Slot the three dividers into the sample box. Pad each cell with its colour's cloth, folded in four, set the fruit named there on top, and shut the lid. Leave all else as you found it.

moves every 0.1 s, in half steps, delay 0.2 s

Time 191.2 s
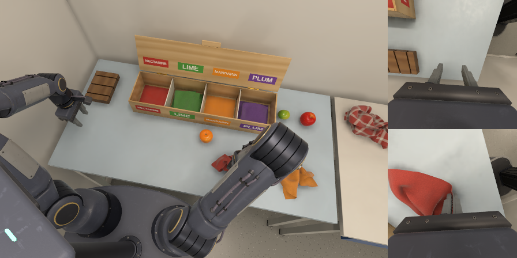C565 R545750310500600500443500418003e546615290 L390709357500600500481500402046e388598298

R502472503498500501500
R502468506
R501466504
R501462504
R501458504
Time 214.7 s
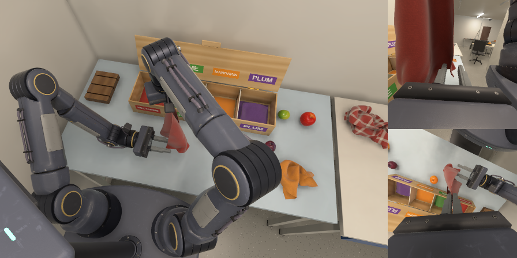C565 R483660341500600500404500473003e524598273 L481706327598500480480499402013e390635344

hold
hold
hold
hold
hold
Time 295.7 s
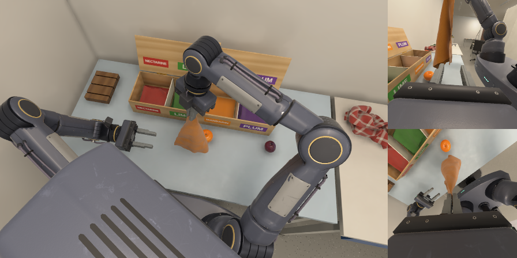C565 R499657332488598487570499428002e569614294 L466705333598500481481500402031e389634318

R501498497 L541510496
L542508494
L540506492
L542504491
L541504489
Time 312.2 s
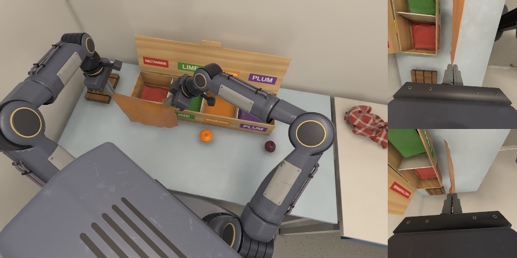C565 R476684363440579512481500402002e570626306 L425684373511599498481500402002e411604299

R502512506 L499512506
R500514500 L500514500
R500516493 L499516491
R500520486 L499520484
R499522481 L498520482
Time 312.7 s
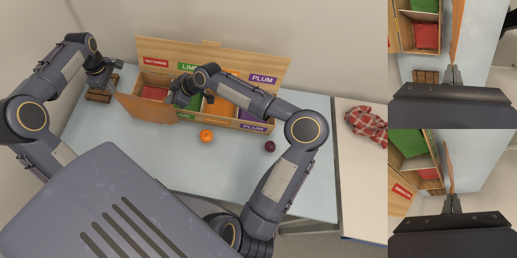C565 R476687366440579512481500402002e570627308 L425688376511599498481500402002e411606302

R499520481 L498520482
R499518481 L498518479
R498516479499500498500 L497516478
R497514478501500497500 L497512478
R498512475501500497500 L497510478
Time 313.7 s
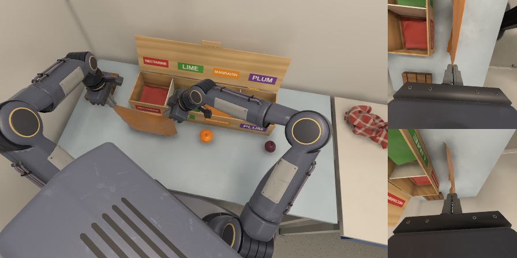C565 R474697356442581512481501402002e569625306 L423697366511599498481500402002e410604296

R498510475 L496510476
R496510473499500498500 L496510473
R498510475 L496510473
R498510475501500497500 L495508475
R498510475 L496508476
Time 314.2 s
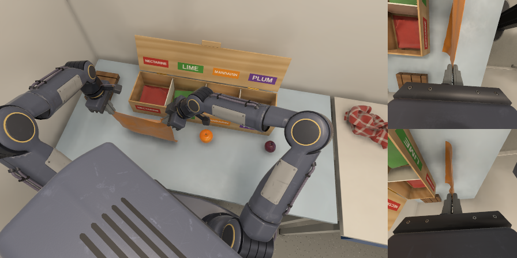C565 R473700350443581511481500402002e569623305 L422700360511599498481500402002e410603293

R496510476e497498499 L496510476
R496510476499500498500e498498501 L498510475
R497510478 L499510477
R498510475501500497500 L497510478
R499512477 L495512479
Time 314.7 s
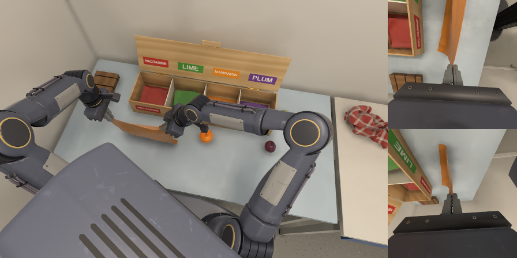C565 R472703344444582511481500402002e567621304 L421703353510599498481500402002e409601289

R497514478499500498500 L496514476
R497514478499500498500 L497514478
R497516478 L498514479
R498516479 L497514481
R498516479499500498500 L495516479
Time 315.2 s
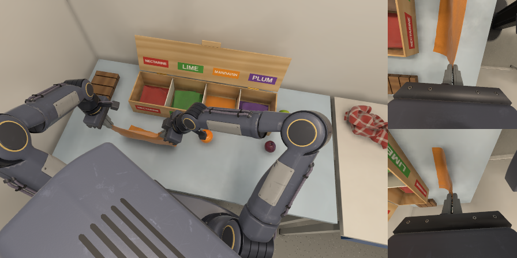C565 R471707338445583511481500402002e565619303 L420707348511599498481500402002e409601287

R498516479 L497516478
R498516479501500497500 L498516479
R498518479 L497516481
R498516482 L497516481
R498518479499500498500 L497516481
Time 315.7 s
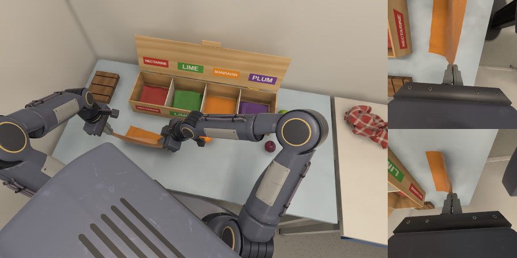C565 R470712333447584511481500402002e561618303 L419712343511599498481500402002e409601286

R498516479 L498516479
R498518479 L498516479
R497516481501500497500 L497516481
R498516479 L497518481
R498516479 L498518479
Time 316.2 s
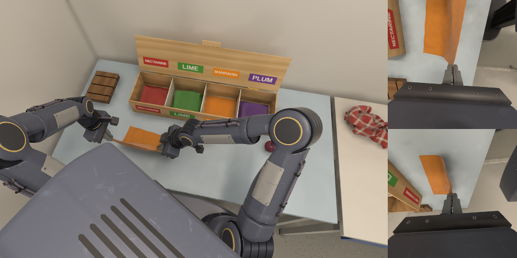C565 R469717329448585510481500402002e556617303 L418717338511599498481500402002e408601286

R499518481499500498500 L499516481
R499518481 L498514482
R497516481 L497516481
R498516479501500497500 L497516481
R499516484 L498516482
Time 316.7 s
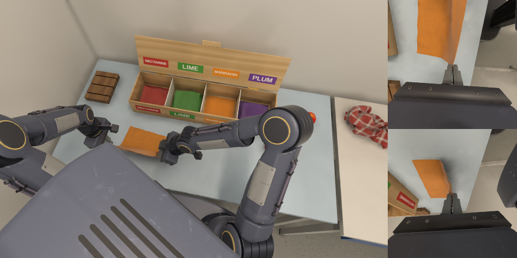C565 R468722324449585510481500402002e550615304 L417721334511599498481500402002e408601287

R499514484 L499514484
R499514484 L499514484
R500512486 L498512487
R499510488499500498500 L499510488
R499508488 L499508488e491504501
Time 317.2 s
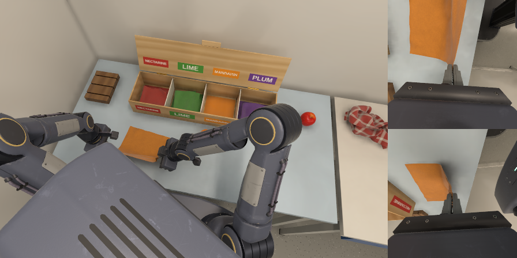C565 R467726320450586510481500402002e543614303 L416726330511599498481500402002e407602289

R500508490 L499506491
R502506492 L500504493
R501502494 L501502494
hold
hold
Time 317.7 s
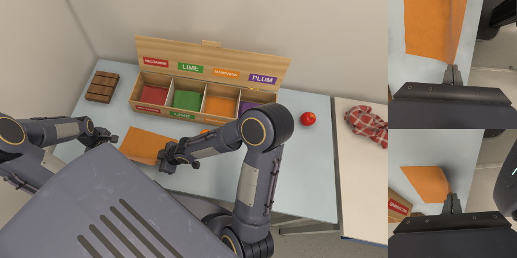C565 R467728318450586509481500402002e540614303 L416728328511599498481500402002e406603289

hold
R503498501500502500500 L502496503
R503498505 L503496508498500501500
R506498508499502498500 L505498511
R508498512499502498500 L506498513498502501500
R507496514499504498500 L507496517
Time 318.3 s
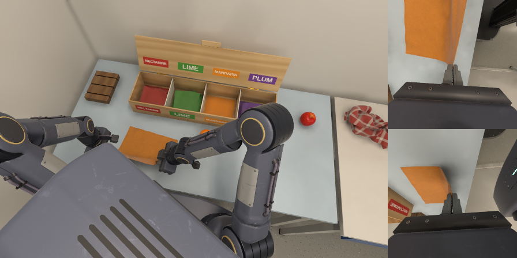C565 R467728319451586510480500402002e541614303 L416728329510599497481499402002e406603290

R506496515497504499500 L506496520498504501500
R507498517497504499500 L506496520
R508498519497504499500 L508498523498502501500
R508498519499504498500 L508498523498504501500
R510498518497504499500 L507498522
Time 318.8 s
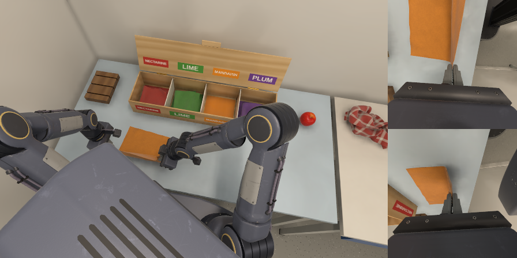C565 R469728324452587509477498403002e546617306 L417728335510599495478498402002e406604294

R508500519497504499500 L507498522498504501500
R510502518497504499500 L507498522
R507504517497504499500 L507502522498502501500
R507504517496504498500 L507504522497504502500
R508508516494504499500 L508504523497504502500
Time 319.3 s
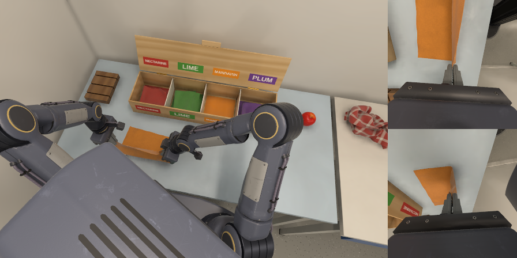C565 R470728329453588509474496404002e550620308 L419728341509599493476496403002e407606300

R510510518 L508506523497504502500
R508510516497502499500 L509508520
R506510515496504498500 L507508522497502499500
R506510515494504499500 L506510520497504499500
R508510516 L506510520497504502500
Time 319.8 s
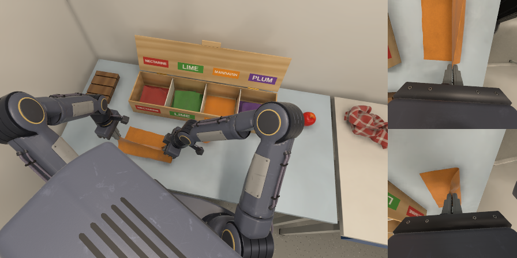C565 R472731334454588506471492405002e552624312 L421730348507599490473492404002e408610307

R507512514497502499500 L509510520497504502500
R506512513497502499500 L508510519
R505514511496502498500 L507512517498502501500
R506514513496502498500 L507512517497502502500
R506514513497502499500 L507514517497502502500
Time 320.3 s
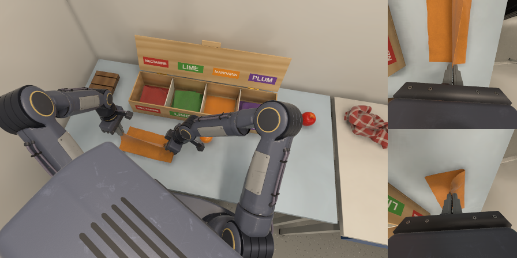C565 R473734339454589504469489406002e554629315 L423733354507599487470489405002e409614314

R506514513497502499500 L507516517497502502500
R505516511497502499500 L507516517
R505516511497502499500 L506516515498502501500
R507516510496500498500 L506518515497502499500
R507514510497500499500 L505518514496502501500
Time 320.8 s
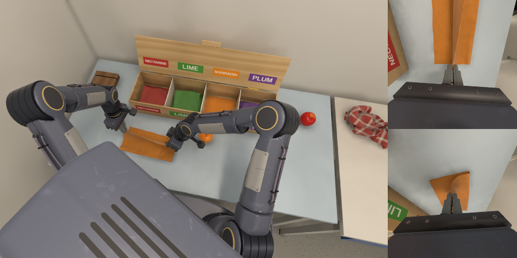C565 R474739343455589502468486406002e554634318 L424737359505599484469486406002e410619321

R505516511497500499500 L505518514
R505516511e508526512 L506518513
R507516510 L505518511
R507514510499502498500 L505518511498500501500
R504512507 L504516509
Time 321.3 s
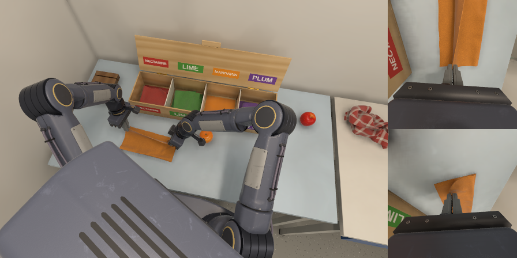C565 R475743346456590500468484407002e556640321 L426743363505598481468484407002e412624326

R503510505497500499500 L503512508
R503508505 L502510503
R504506502 L502508503
R502502499
R502500499
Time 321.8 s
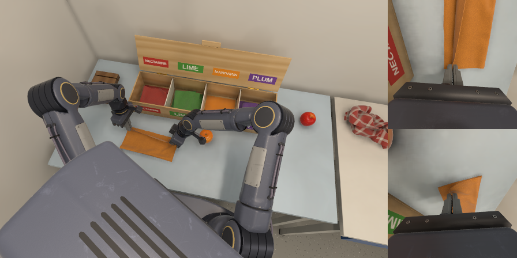C565 R476746348457590499467483407002e556643322 L427747365504598480468483407002e412628329

hold
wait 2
R502498499498502508500 L502498499497500499500
R502498499494502516500 L500498500495500496500
R503498498492504520500 L500498500494498494500
R504496499492504520500 L499498498496498493500
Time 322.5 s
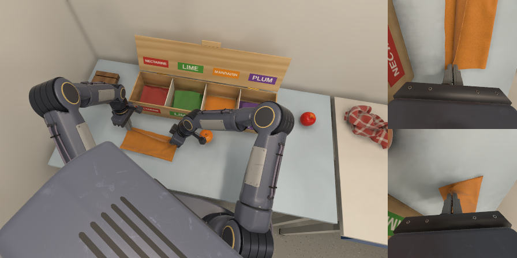C565 R476747349453588498467481408002e560647323 L427747366505598479468482407002e412629330

R502496499493504522500 L501498497496498493500e482514502
R502496499492504520500 L501498497494500494500
R502498499495502513500 L500498500
hold
hold
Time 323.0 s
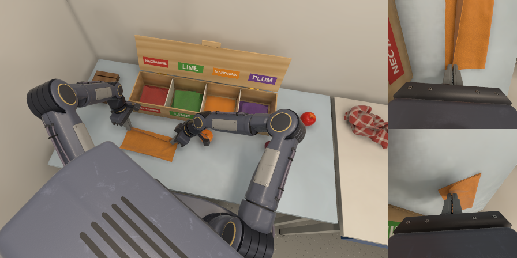C565 R477746349438578494469468411002e572658322 L426747366511596474468479408002e409632330

hold
R502498499500500500524 L501498497500500500524
hold
hold
hold
hold
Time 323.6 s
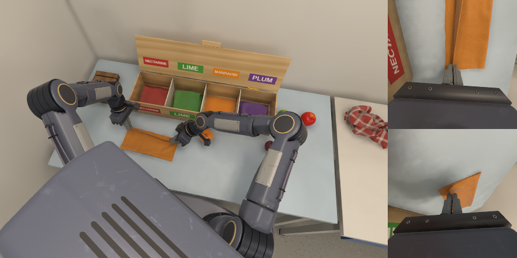C565 R477746349437577494469468411015e572659322 L426747366511596474468479408010e409632330

hold
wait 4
R502500499502500499500 L502498499502500499500
L500498500
R501500502503500498500 L501498502504498499500
R502498503505500497500 L502498503504498499500
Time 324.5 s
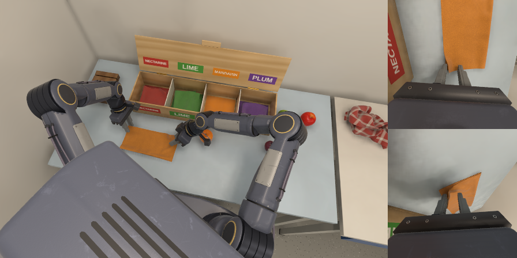C565 R477746349438578494469468410026e572658322 L426747366511596475468479408026e408632330

R503498505505500497500 L502498503506500498500
R503498505505498497500 L502498503507500500500
R503500508507498496500 L502498503509500499500
R504500507506500494500 L503498505509500499500
R504500507506500494500 L503498505509500499500
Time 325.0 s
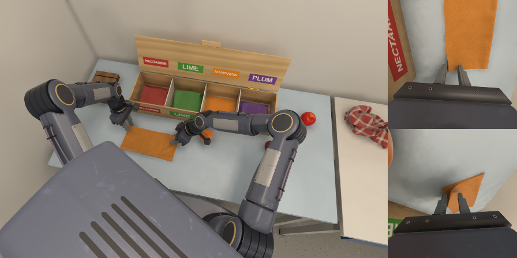C565 R477746351440580496469473409026e571656322 L427747367512597479468484406026e408631329

R503498505507500496500 L505498504508500497500
R503498505507500496500 L504498502508500497500
R503498505507500496500 L503498505509500499500
R502498506507498496500 L503498505509500499500
R503498505507498496500 L502498503509500499500
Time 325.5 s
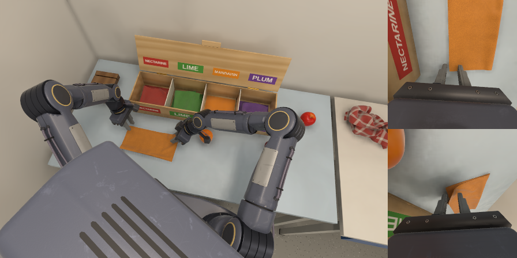C565 R478747353444583501468480408026e567652322 L427747369514598488468493405026e407629328

R503498505507500493500 L502498503509500499500
R502498503507500493500 L502498503509500499500
R502498503507500496500 L502498503508500497500
R505498504507500496500 L503498505508500497500
R504496502506500494500 L503496505509500499500
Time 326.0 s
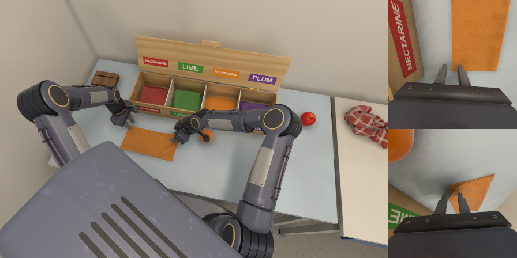C565 R479747355448585506468487406026e563647322 L428747371516599495468500405026e406628326

R501492502504500492500 L504496502507500500500
R501486502503500493500 L503492501506500501500
R503480501503498493500 L502488503504500502500
R504476502502498492500 L502480503502500503500
R503474501503500491500 L504476502503500505500
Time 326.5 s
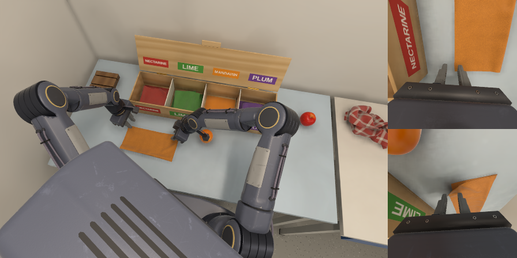C565 R479744356454588509468493406026e559642321 L428746372516599501468506405026e406626325

R500476500504500492500 L503472501
R501476497503500493500 L502472499502500503500
R502478499500500493500 L502474499
R501478497498500494500 L502476499499500503500
R501480497499500496500 L501476497499500503500
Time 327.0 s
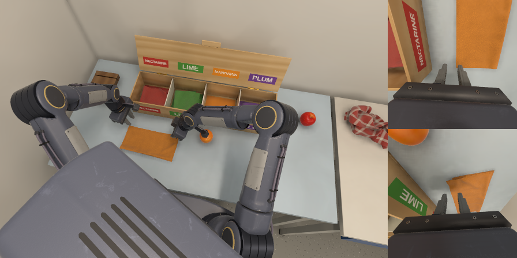C565 R479738356460591511467497406026e554634318 L429740373512599503468507406026e408621322

R501478497501500494500 L501476497499500503500
R499478496500500493500 L501478497
R499478496498500494500 L501478497498500501500
R502478496498500494500 L501476497497500502500
R501478494499500496500 L502476496
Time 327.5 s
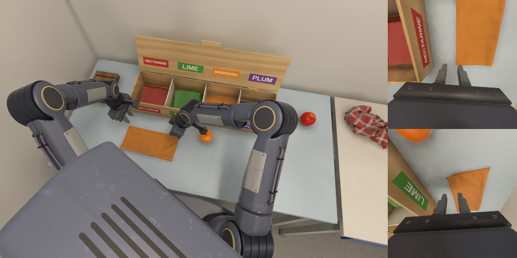C565 R479732356465593510467498406026e552630316 L428734373511599502468505405026e409618319

R500480493499500496500 L501478494499500503500
R498480494500500493500 L500478493498500504500
R498478494500500493500 L498476494
R498478494499498496500 L499476496498500501500
R500480493499498496500 L500480493498500501500
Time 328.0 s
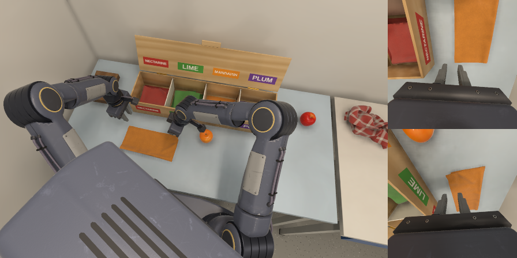C565 R479728355470595510467499406026e550627314 L428729372508600500468503405026e411616317

R500480493499500496500 L501480494
R500482493499500496500 L500482493498500501500
R500486493499500496500 L501486494498500501500
R501490494 L501488494
R499492496501500497500 L501490494499500503500
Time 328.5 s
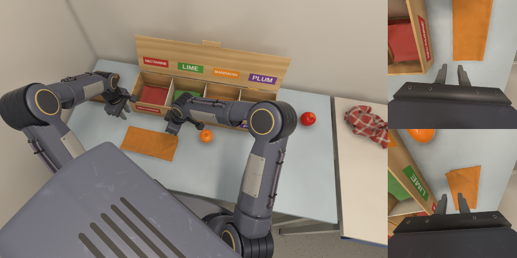C565 R478723354474596508468500405026e548623312 L428724371507600498468501405026e411613314

R501494497
L502496499
R503498498
hold
R501498497500500500526 L501498497
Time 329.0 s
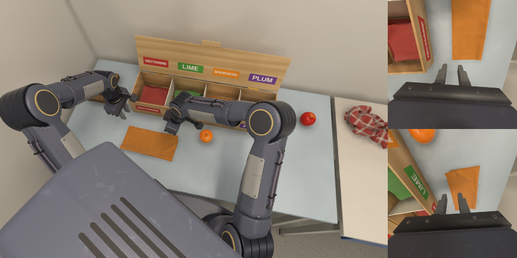C565 R478722353476597509468500405026e547623311 L428722370506600498468500405026e412612313

R499498498500504500500 L498496497
R498500497499506498500 L494492494
R497500495499510498500 L493490493
R495498496499512498500 L490488492
R493498497499512498500 L489488491501500502500
R493498497498514497500 L486486490
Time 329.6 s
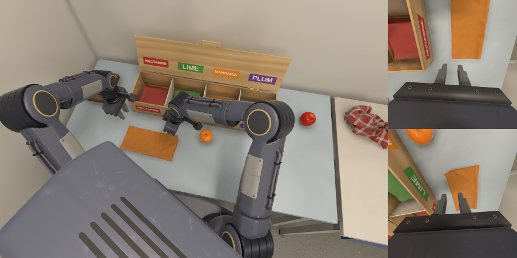C565 R477722353477597509462500407043e545622311 L426721370506600498468500405026e411611312

R491498494496518498500 L483482490499500503500
R491500494496520498500 L482482488499500503500
R489500495498520497500 L482480488
R488500493497522495500 L481480486502500503500
R488498493497522495500 L482480483
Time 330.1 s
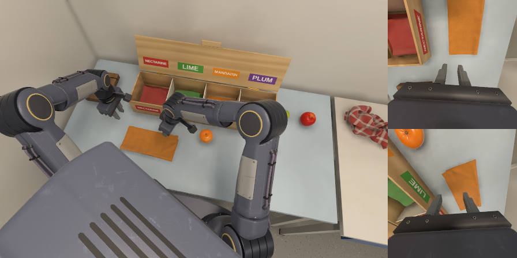C565 R475722353481598510448498414052e539620310 L422717368505600498468500405026e410609307

R489498495498522497500 L482480483
R489500495498522497500 L482482483499500503500
R487500495495522496500 L484482484501500504500
R487500495495522496500 L486480483
R488500496497522495500 L485480481
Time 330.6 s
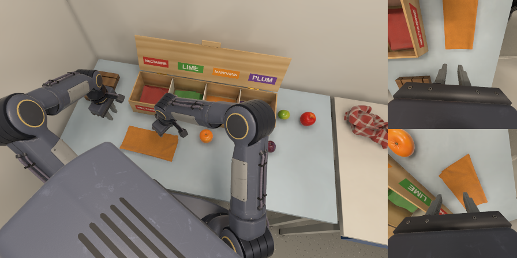C565 R471722352487599510432498427052e531620309 L417713364502600499468500405026e409606301

R487500495498522497500 L485482481501500502500
R488498496498522497500 L485482481
R489498495498522497500 L487482480499502503500
R487500495498522497500 L488482479
R487502495495522496500e479510505 L488480479
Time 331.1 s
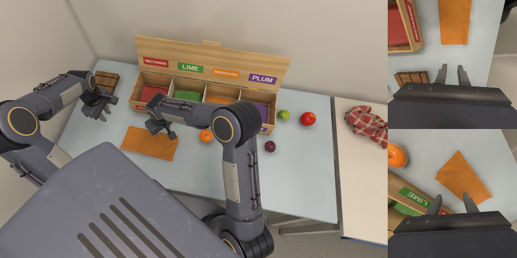C565 R467722351493599509418499443052e524620308 L412708360501600500468500405026e409603295

R485500496496522498500e481512503 L487480477
R483500497497522499500e479510502 L487482477500502500500
R481502493497522499500 L489482476
R479506495497524499500 L489480476
R481506496497524499500 L489482476
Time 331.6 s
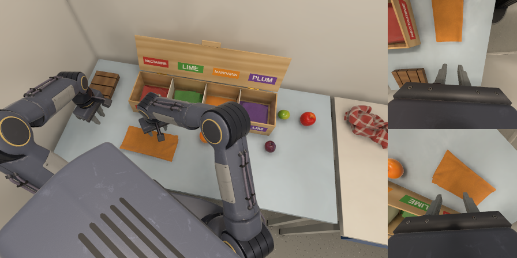C565 R463723350496600506408499461052e518622308 L409703354500600500466500406026e409601288

R479508495497522499500 L489482476500502500500
R479508497497522499500 L489484473
R478510496497522499500 L489484473
R481512496497522499500 L492484474
R481514496498524501500 L494486473500502500500
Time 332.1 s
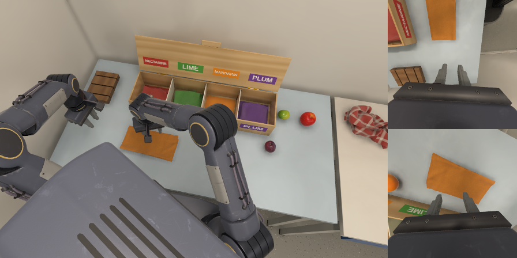C565 R457725350499600504402499481052e511625308 L405699348500600500465500406026e409599281

R483516497498524501500 L494488473
R488516496497522499500 L495488472
R489518495497522499500 L495488472500502500500
R491518497497522499500 L497490471
R495524496497522499500 L497492471500502500500
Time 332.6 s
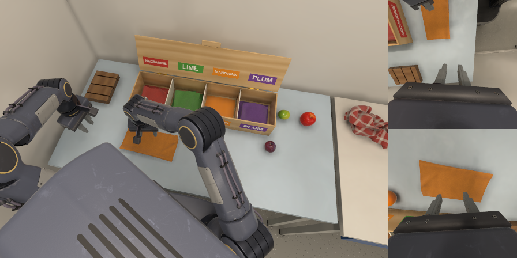C565 R453729349500600502400500501052e506628308 L403696342500600500464500407026e410598275

R499530498498518501500 L495492472
R501538497500514500500 L495492472500502500500
R502542499500512500500 L496494473
R501546497500510500500 L499496477500502500500
R502540499501506502500 L498496479
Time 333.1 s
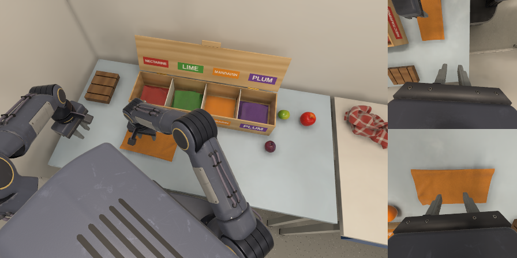C565 R451738349500600500402500519052e501635310 L402694335501600500462500407026e412597266

R502534496 L498496482500502500500
R502524499 L499496484
R502520499500500500500 L500496486
R502510499
hold
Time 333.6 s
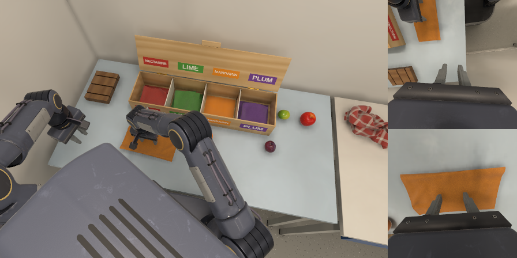C565 R451747349500600500403500523052e499639312 L401694330501600500461500408026e413596262

hold
hold
R501500497
R501508497
R501512497
R502510499
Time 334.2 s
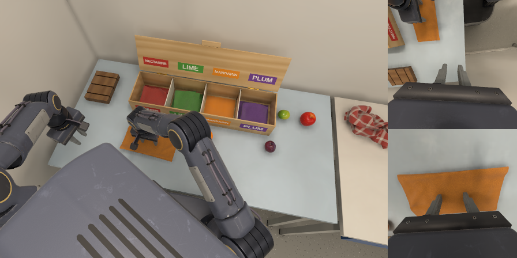C565 R451749349500600500403500523052e499640312 L401694330501600500461500408026e413596262

R502506499
R502506499
R502506499
hold
hold
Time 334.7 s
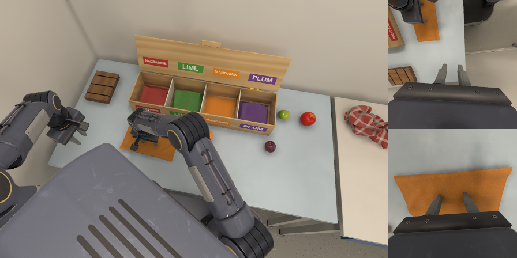C565 R451751349500600500403500523052e498641312 L401694330501600500461500408026e413596262

R503506498500500500490
R503506498500500500490
R503506498500500500490
R502504496500500500490
R502504496500500500490
R502506496500500500490
